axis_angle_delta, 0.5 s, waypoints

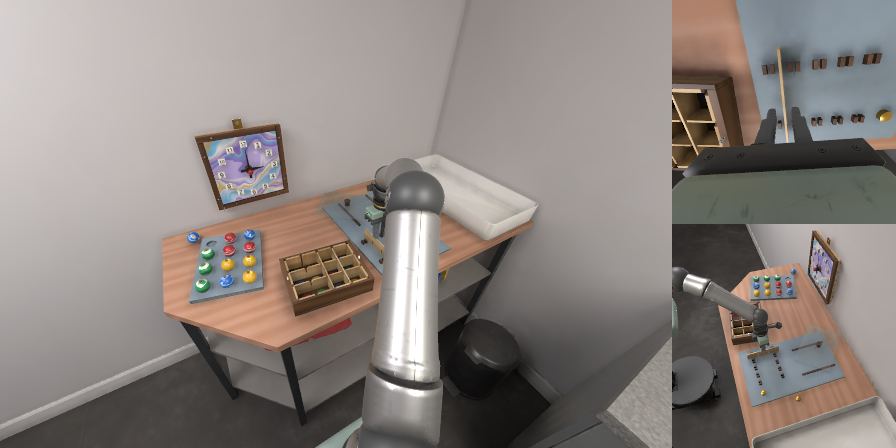R 567 -368 91, 0 0 -100, 1 -100 0, 22. Camera 8 109 703, 69 -37 -62, -47 -88 0

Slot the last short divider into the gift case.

position: 0.0 0.0 -4.2
